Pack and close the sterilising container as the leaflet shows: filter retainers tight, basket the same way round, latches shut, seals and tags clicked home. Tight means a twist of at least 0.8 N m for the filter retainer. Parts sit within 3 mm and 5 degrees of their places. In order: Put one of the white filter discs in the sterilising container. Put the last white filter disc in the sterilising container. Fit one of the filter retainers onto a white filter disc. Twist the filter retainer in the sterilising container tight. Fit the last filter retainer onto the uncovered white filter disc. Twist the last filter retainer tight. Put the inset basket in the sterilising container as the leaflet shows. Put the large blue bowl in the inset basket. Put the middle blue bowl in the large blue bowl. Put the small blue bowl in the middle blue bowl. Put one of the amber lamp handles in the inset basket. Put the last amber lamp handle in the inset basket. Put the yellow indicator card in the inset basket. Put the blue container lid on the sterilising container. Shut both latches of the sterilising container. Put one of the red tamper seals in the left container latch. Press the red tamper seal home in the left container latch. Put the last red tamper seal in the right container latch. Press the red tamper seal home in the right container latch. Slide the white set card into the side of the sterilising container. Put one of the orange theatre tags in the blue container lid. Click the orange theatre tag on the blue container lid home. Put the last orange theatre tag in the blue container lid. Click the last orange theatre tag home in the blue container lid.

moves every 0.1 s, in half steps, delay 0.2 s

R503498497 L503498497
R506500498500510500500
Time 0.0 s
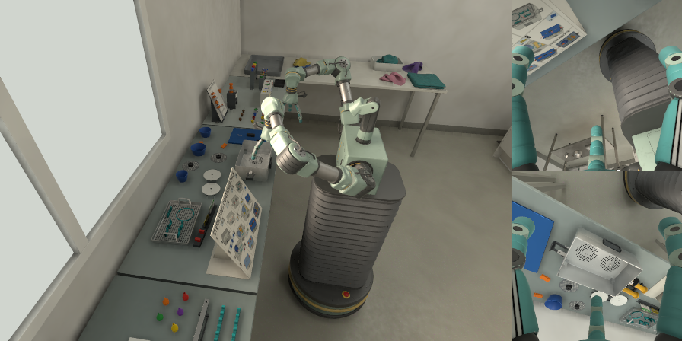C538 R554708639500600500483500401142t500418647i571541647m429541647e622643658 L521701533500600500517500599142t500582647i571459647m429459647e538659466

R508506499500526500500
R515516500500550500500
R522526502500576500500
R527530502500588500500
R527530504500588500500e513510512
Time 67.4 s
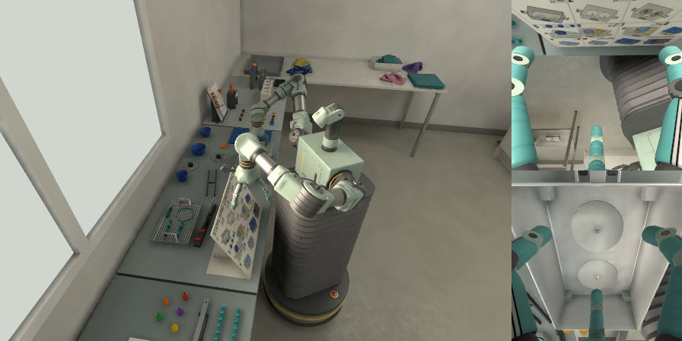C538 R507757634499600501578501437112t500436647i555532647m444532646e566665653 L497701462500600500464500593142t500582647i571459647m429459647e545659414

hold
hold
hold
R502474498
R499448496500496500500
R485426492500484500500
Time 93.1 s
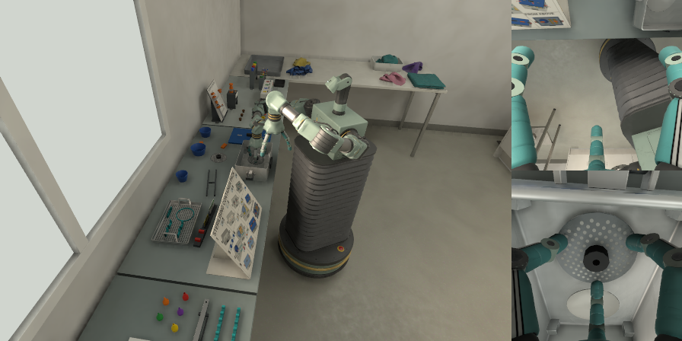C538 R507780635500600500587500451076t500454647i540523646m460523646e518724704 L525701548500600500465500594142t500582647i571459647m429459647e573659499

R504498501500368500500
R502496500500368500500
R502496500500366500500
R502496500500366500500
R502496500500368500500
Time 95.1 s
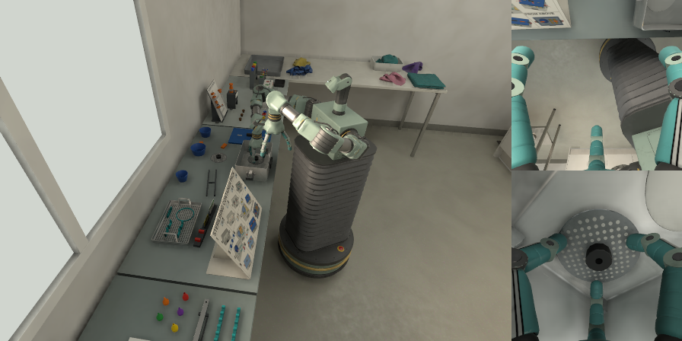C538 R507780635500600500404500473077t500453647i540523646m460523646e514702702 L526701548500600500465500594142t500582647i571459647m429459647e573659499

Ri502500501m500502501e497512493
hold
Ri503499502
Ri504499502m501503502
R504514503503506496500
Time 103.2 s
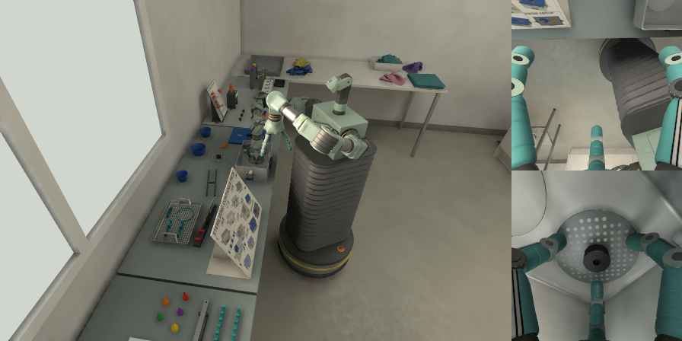C538 R507781634500600501510499599077t500453647i540523646m460524646e515714703 L526701548500600500465500594142t500582647i571459647m429459647e573659499

R502530502514596490500i501503501
R503538505514588488500
R503544507512580488500t500499501m500497500
R505548511510572487500e501530492
R507550511508568487500i499500500m499497499e505532497
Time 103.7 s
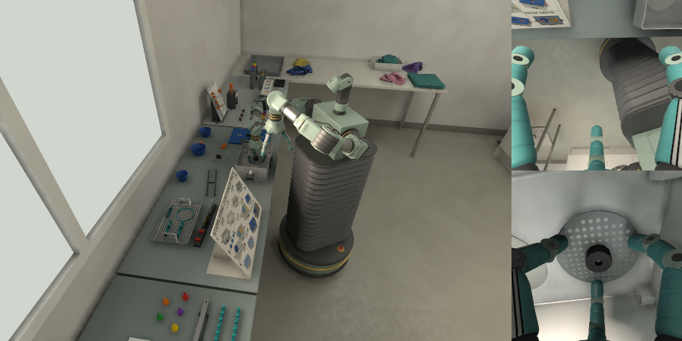C538 R507781633504600502577496564076t500456646i541525647m461524648e515719701 L526701548500600500465500594142t500582647i571459647m429459647e573659499

R508550513508566487500t500496503i497499500
R510548516506566487500t500494503
R510548518504568486500t500493504i493501501m498499500
R511548520504568484500t500492504i492501501m498499500
R511548522502570484500t500491504i491502501m499501500
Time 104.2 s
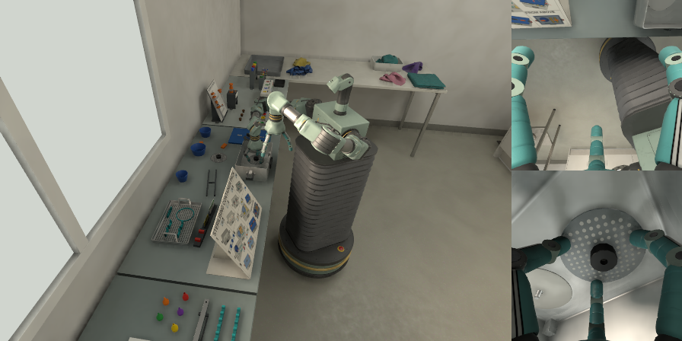C538 R506781632504600500598496522075t500458645i545523646m461522646e516722702 L526701547500600500465500594142t500582647i571459647m429459647e573659499

R513548524503572482500t500490504i490502501m500502500
R514548528501574482500t500489504i488502501
R516550529501574482500t500488504i487502501
R517550523498570484500t500486504i487503501
R518550515499552482500t500485503i488506500
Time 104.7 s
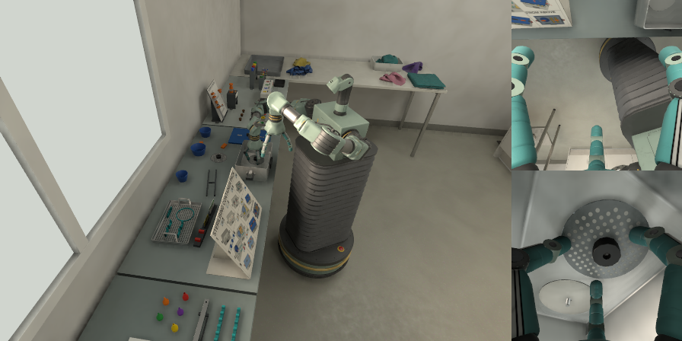C538 R505781632503600498598497479076t500459646i546519646m460523647e517725703 L526701547500600500465500594142t500582647i571459647m429459647e573659499

R498500500500498500500t500487503i486509501m502499500 L498500502
Ri489511501
R494498497498494502500i491510501
Rt500491502i494510501
R490498499496496499500i498508501
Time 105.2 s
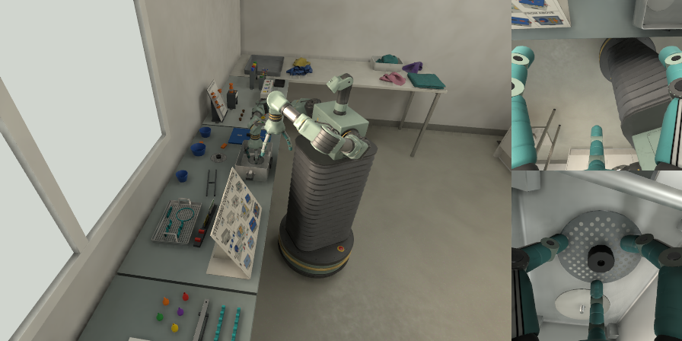C538 R506781634502600498591497459070t500454647i534519646m461522647e518726704 L526701548500600500465500594142t500582647i571459647m429459647e573659499

Rt500504499i500504501
R504498501t500509498i501501500
Rt500509498i502500500
Ri503499500
R508496499498502498500t500500499i507500500m498501500
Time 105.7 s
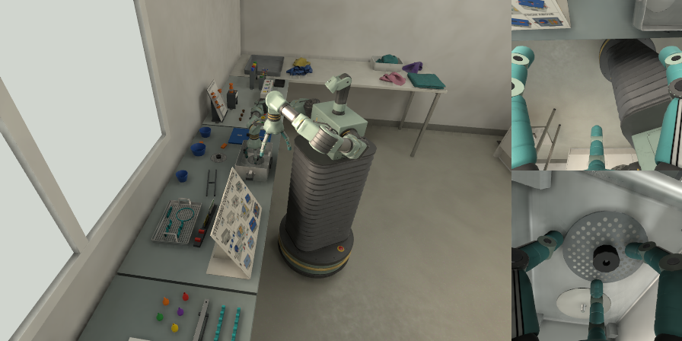C538 R504781634502600497593497463074t500450648i531529647m462522647e518725704 L525701548500600500465500594142t500582647i571459647m429459647e573659499

R514494502499500494500i507499500
R516490502501500496500i507498500
R514484502504500503500i504496500
R508486499505478509500 L504498499
R504494499503440508500
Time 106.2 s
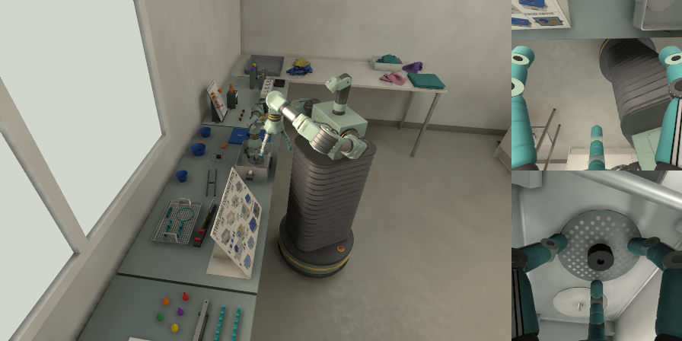C538 R506781634504600496592495462076t500454647i538527647m460523647e518725704 L525701548500600500465500594142t500582647i571459647m429459647e573659499

R502500498499408504500i500499500
R502500498500394502500
R500500500501412496500
R500500500502446484500
R500506498505476479500
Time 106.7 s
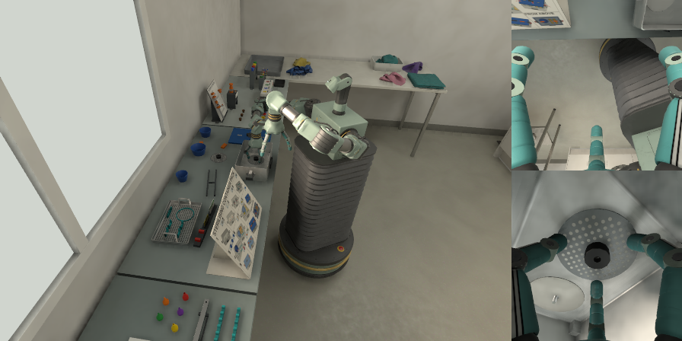C538 R507780634501600499600499506077t500454646i540524647m460523647e517721704 L526701548500600500465500594142t500582647i571459647m429459647e573659499

R502514498
R502526498
R506540499
R508544501501510496500
R510542501501528492500t500495503
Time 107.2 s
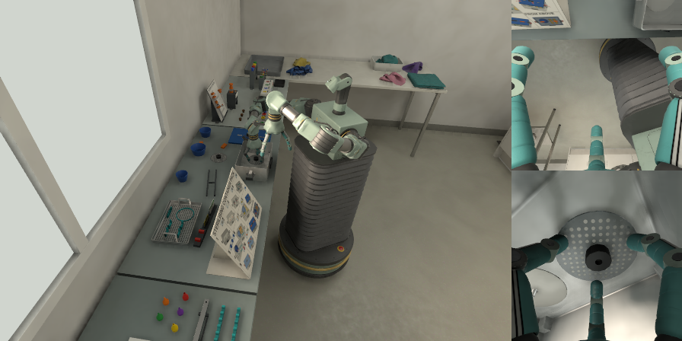C538 R506781634509600501595491529075t500456645i540524647m460523647e515720702 L526701548500600500465500594142t500582647i571459647m429459647e573659499

R512540504504544488500
R511540506504554486500t500493504
R510540512502558486500t500491504i496501501
R512540516502560484500t500489504i495502501
R512540518500560484500t500488504
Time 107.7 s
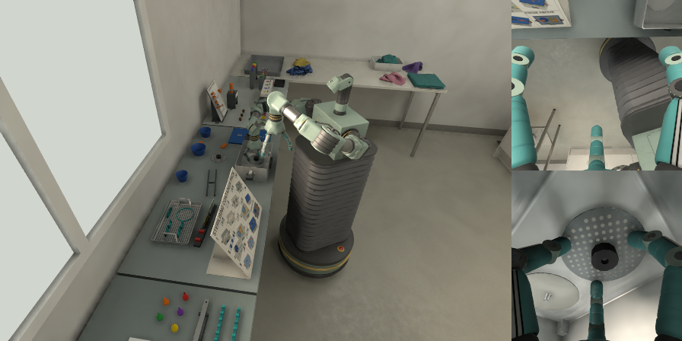C538 R506781632505600499599495510074t500459644i543522646m460523647e516722702 L526701547500600500465500594142t500582647i571459647m429459647e573659499

R514540516500562484500t500487504i495504501
R513542522501564482500t500487504
R514542526501566482500t500486504i495504501
R515542533503558482500t500485503
R518544531503540482500t500484503
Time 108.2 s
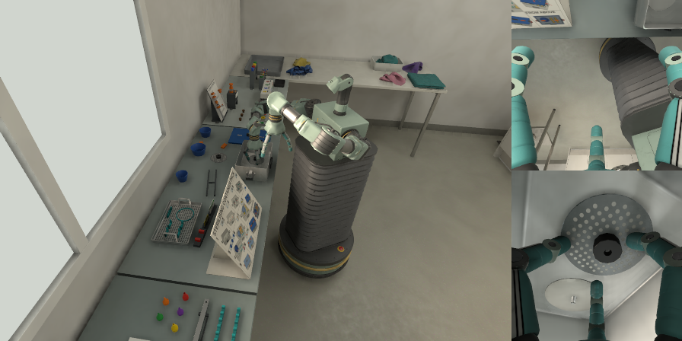C538 R505781629504600494596495473074t500458646i541522646m460523647e517725703 L526701547500600500465500594142t500582647i571459647m429459647e573659499

R515544522501522482500t500483503
Rt500483503i502501500
Rt500483503i503501500
Rt500489502i505501501
R511540510498496486500i506501501
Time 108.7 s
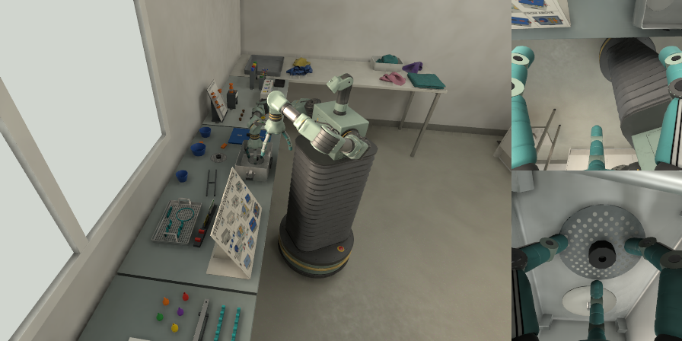C538 R506781633503600495587494451074t500453647i534524646m460523647e519727705 L526701548500600500465500594142t500582647i571459647m429459647e573659500

R511538510498478486500i507501501
R511534508496464485500t500490502i508500501
R509532505496458485500t500491502i509500501
R506524503496464487500t500493502i502497501m502499500
R504510499496476487500t500509500i485489497m515491497
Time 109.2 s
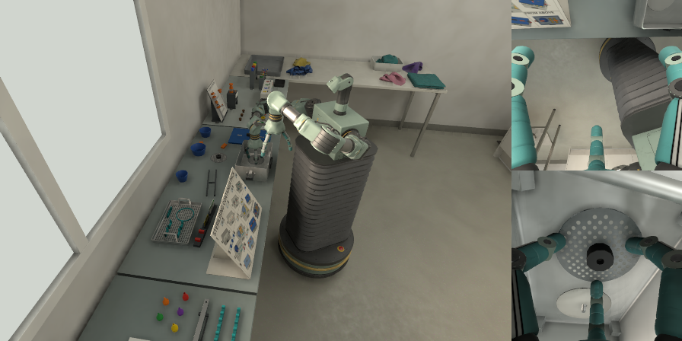C538 R506781634504600497591495459077t500452646i538525646m460523647e518726704 L526701548500600500465500594142t500582647i571459647m429459647e573659499

R505496497497486493500t500525495i466480488m532482489
R505486493499494506500t500532491i461478482m537479483
R510464489503496510500t500499500i513508502m487508502
R509436481501498510500t500494501i524514506m478513505
R505402480i527518505m474516504
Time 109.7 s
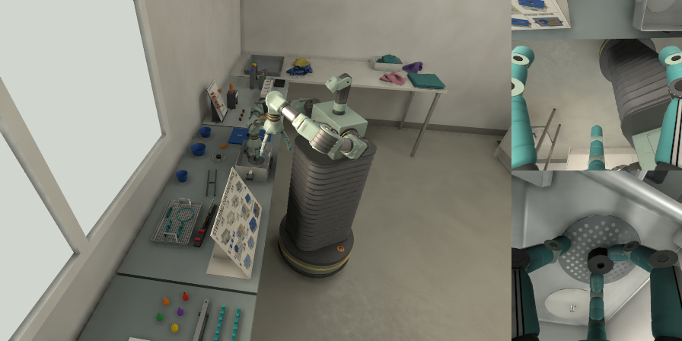C538 R506781635505600498596494473042t500459646i519510641m478512642e518724704 L525701548501600500465500594142t500582647i571459647m429459647e573659499

R502380488t500494501i513508502m488507502
R499378496i502501500m499501500
R498398500m503498500
R502432500i497498500
R504464501
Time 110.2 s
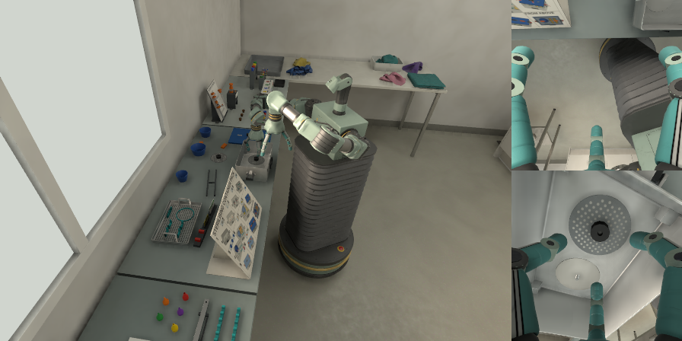C538 R506762632500600498597499474081t500454647i543525647m457525647e514714701 L526701548500600500465500594142t500582647i571459647m429459647e573659499

hold
hold
R502498498
Rm501500500
hold
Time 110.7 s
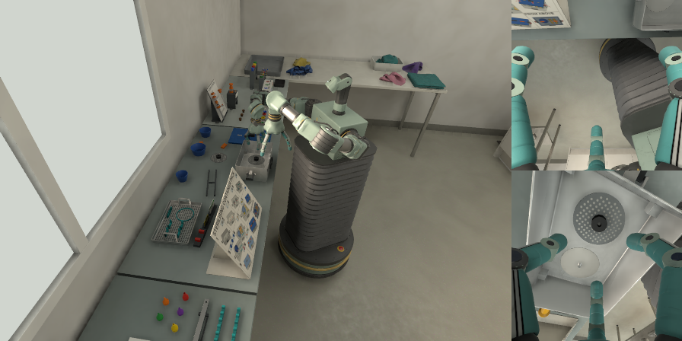C538 R506753632501600498596498474077t500454647i540523647m459523647e513709701 L526701548500600500465500594142t500582647i571459647m429459647e573659499

R498496500502498500500t500504500i496498500m504498500
R482490501502492500500t500512500i489494500m510494500
R457480506500484500500m510494500
R424470509500472502500t500506498i492495498m508495498
R395464513500464502500t500503500i497498500m502498500
R374464516502458502500t500506499i493496498m507496498
R366474517502454502500t500513497i485492495m514492495
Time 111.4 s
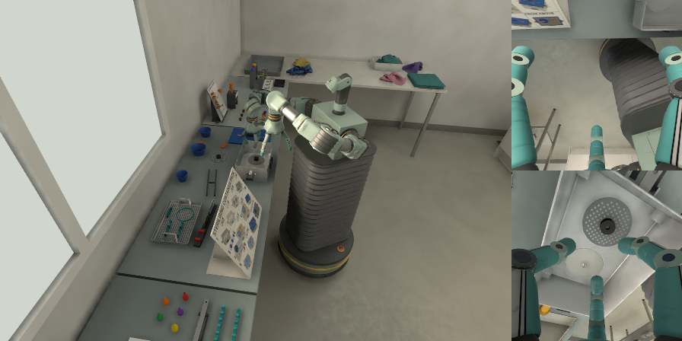C538 R499751633501600499598498482055t500465647i531518647m469518647e513706701 L526701548500600500465500594142t500582647i571459647m429459647e573659499

R364494517502452502500t500503499i496498499m504498499
R366520517500450502500t500496501i505503502m496503502
R374548516502450502500i509505503m492505503
R385570516501450504500
R401582514501454504500
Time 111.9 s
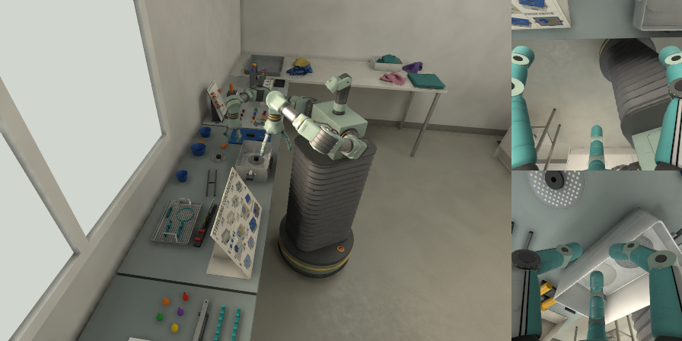C538 R470748636502600499599498516040t500471645i523514645m476514645e510698694 L526701548500600500465500594142t500582647i571459647m429459647e573659499

R417584512501458504500
R440570508502468502500
R461550505500478502500
R482526501500488502500
hold
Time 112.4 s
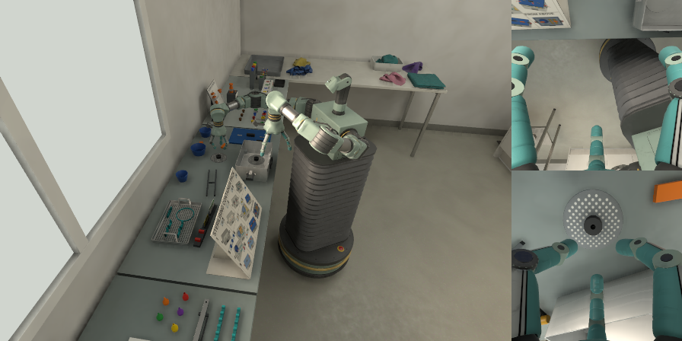C538 R449764640501600501588499547051t500466646i529517646m471517646e505704682 L525701548500600500465500594142t500582647i571459647m429459647e573659499

hold
hold
hold
R504524499
R504550499
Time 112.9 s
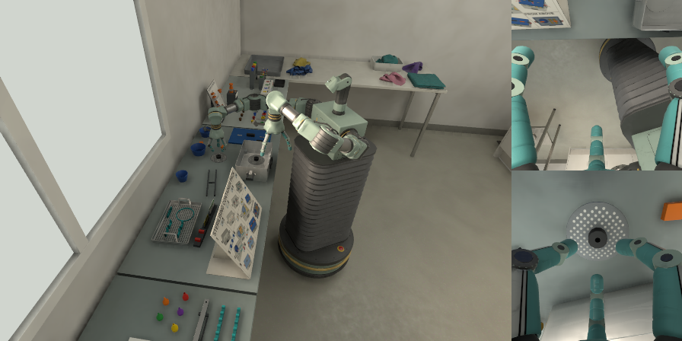C538 R446767640500600500586500552051t500466646i529517646m471517646e505706680 L526701548500600500465500594142t500582647i571459647m429459647e573659499

R506564501
R504558501
R504548501
R504540499
R504524499
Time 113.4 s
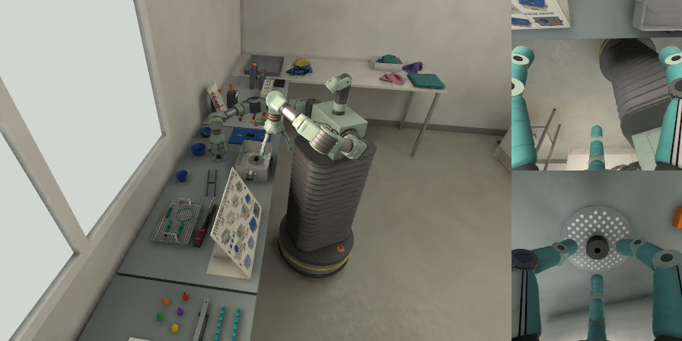C538 R446777640500600500586500552051t500466646i529517646m471517646e505711680 L525701548500600500465500594142t500582647i571459647m429459647e573659499

hold
hold
hold
Rt500505500i496498500m503498500
hold
Rt500505500
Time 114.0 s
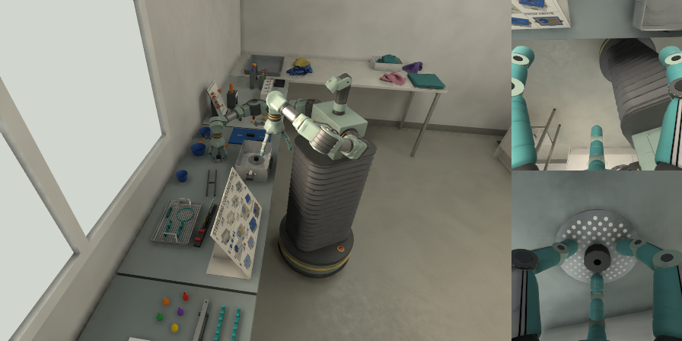C538 R446783640500600500586500551051t500467646i529517646m471517646e505715679 L526701548500600500465500594142t500582647i571459647m429459647e573659499

Rt500505500i496498500m503498500
Rt500505500i496498500m503498500
Rt500505500i496498500m503498500
Rt500505500i496497500m503498500
Rt500505500i496497500m503498500
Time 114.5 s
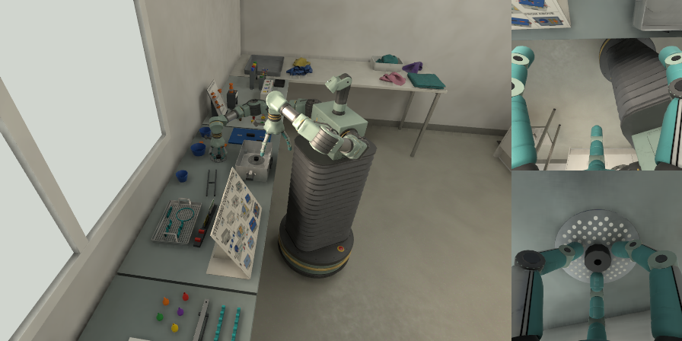C538 R446783640500600500586500551039t500474647i524514646m475514646e505715679 L526701548500600500465500594142t500582647i571459647m429459647e573659499

Rt500505500i496497500m503498500
Rt500505500i496498500m503498500
Rt500500499i500499500m503498501
Rt500499500m503498501
Rm504498500
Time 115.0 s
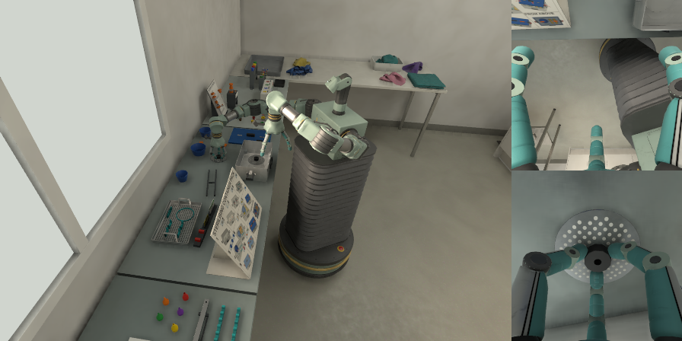C538 R446782640500600500586500551029t500479647i520512647m479512646e505715679 L526701548500600500465500594142t500582647i571459647m429459647e573659499

Rm505497500
Ri499500500m505497500
Rt500504498i495498498m504498498
Rt500510496i488494495m510495495
Rt500514494i482490491m515492491
Rt500514494m515491491
hold
R502488500
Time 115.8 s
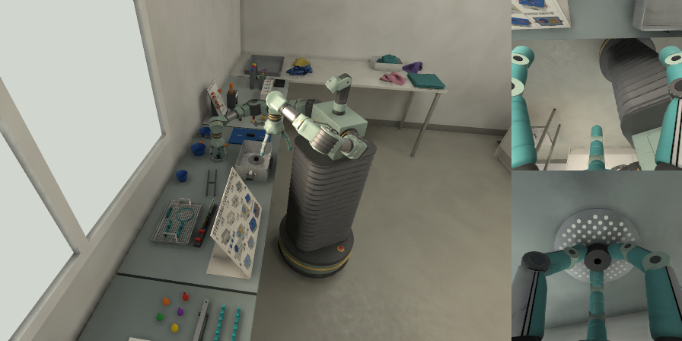C538 R446783640500600500586500551025t500480646i519511646m484510646e505715679 L525701548500600500465500594142t500582647i571459647m429459647e573659499

R502472500i484490492
R502450498
R504430499
R504424499
R504428499
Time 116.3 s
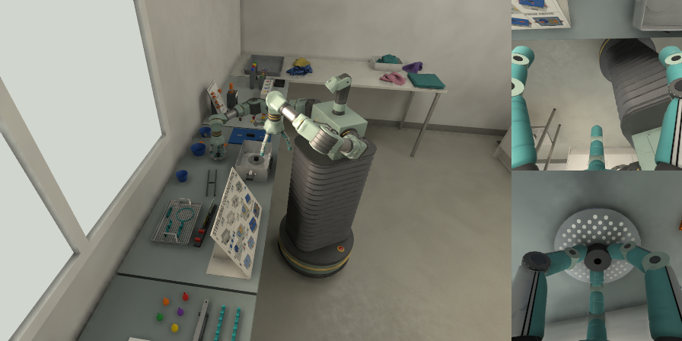C538 R446778640500600500586500552025t500480646i519511646m484509646e505713679 L525701548500600500465500594142t500582647i571459647m429459647e573659499

R504446499
hold
hold
hold
hold
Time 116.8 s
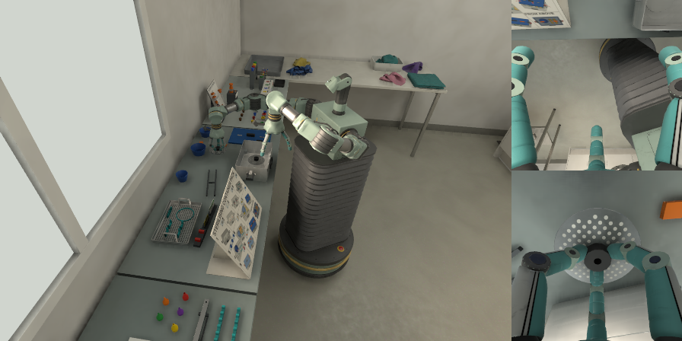C538 R446767640500600500586500552025t500480646i519511646m484509646e505705680 L526701548500600500465500594142t500582647i571459647m429459647e573659499

R511484493500482500500
R520472487500464500500
R536452477500434500500
R549438469500410500500
R558428464500392500500i484489492m514491493
R564426461500384500500
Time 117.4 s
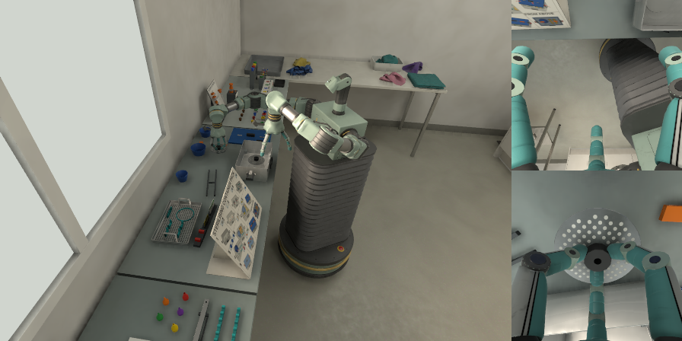C538 R449763638500600500575500567025t500480646i519511646m484509646e505703682 L525701548500600500465500594142t500582647i571459647m429459647e573659499

R569432455500380498500e506456501
R574440452500376498500e505460497
R578454449500376498500e503470494
R582466447500376500500
R587480444500378500500
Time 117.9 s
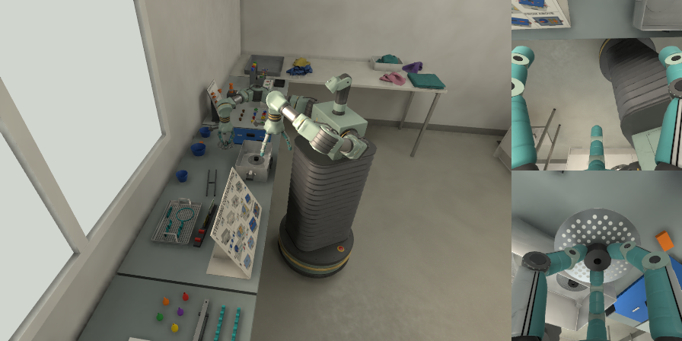C538 R462749629500600500498500600025t500480646i520511646m484509646e507692684 L526701548500600500465500594142t500582647i571459647m429459647e573659499

R589492442500378500500
R591502442500378498500
R591510442500376498500
R589516442500378498500
R587522444498380498500
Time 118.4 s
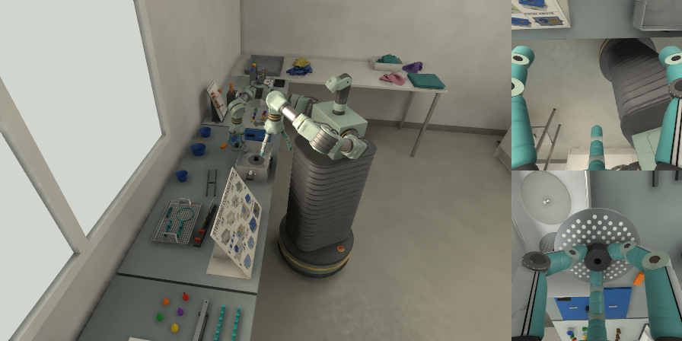C538 R480745617499600500418499558025t500480646i520511646m484509646e507687683 L526701548500600500465500594142t500582647i571459647m429459647e573659499

R578524451498392498500
R569524457498406500500
R551518469500430500500
R535512479500452500500
R520504489500474500500
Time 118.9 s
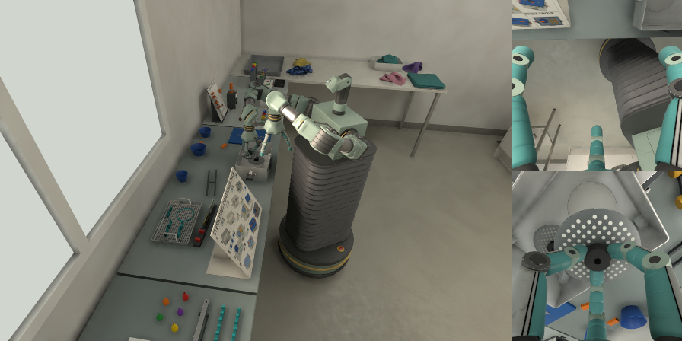C538 R498750606500600500403500476025t500480646i520511646m484509646e505686676 L526701548500600500465500594142t500582647i571459647m429459647e573659499

hold
hold
hold
hold
hold
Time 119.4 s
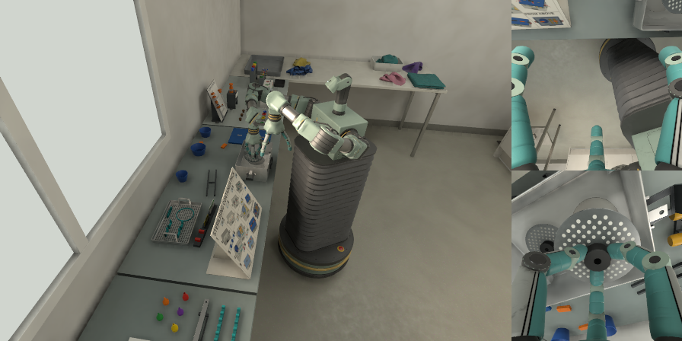C538 R502752603500600500411500455025t500480646i520511646m484509646e505686673 L526701548500600500465500594142t500582647i571459647m429459647e573659499

hold
R502498502
hold
Ri484488491
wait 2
R502522502
R502552502
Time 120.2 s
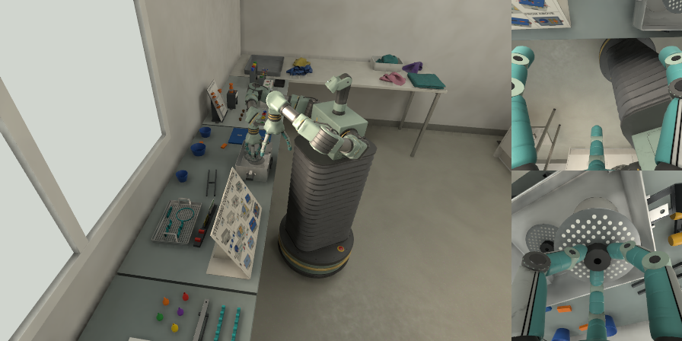C538 R502752603500600500411500455025t500480646i520510646m484509646e505686673 L526701548500600500465500594142t500582647i571459647m429459647e573659499

R501590504
R502610502
R502604502m513490492
R502584500
R502554500500500500500
